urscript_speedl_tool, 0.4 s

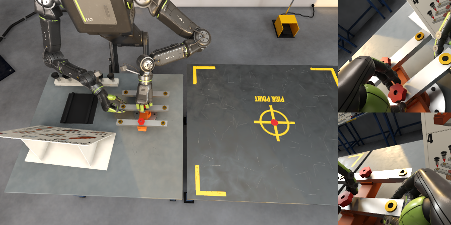R -257 884 479, 84 54 -6, -7 1 -100, 14, tips 14 25 124, 15 64 125, 6 45 62, -10 43 56, -22 42 51. L -150 860 478, 1 100 0, 16 -1 99, 29, tips 15 -25 124, 24 -70 125, 6 -68 125, -10 -41 66, -21 -39 59. Base. Camera 965, -2 89 45, 100 3 0

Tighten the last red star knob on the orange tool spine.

speedl(in_tool([0.000, 0.001, 0.000, 0.00, 0.00, 0.00]), a=5) # right
rq_move(254) # right
set_thumb([0.000, 0.000, 0.000]) # right
set_index([0.000, 0.000, 0.000]) # right
set_middle([0.000, 0.000, 0.000]) # right
set_ring([0.000, 0.000, 0.000]) # right
set_little([0.000, 0.000, 0.000]) # right
speedl(in_tool([-0.001, 0.000, 0.000, -0.01, -0.01, 1.70]), a=5) # left
rq_move(228) # left
set_thumb([0.007, -0.049, -0.013]) # left
set_index([-0.001, 0.024, -0.005]) # left
set_middle([-0.002, 0.024, -0.006]) # left
set_ring([0.000, -0.001, -0.009]) # left
set_little([-0.001, 0.000, -0.008]) # left
set_base([0.000, 0.000, 0.000])
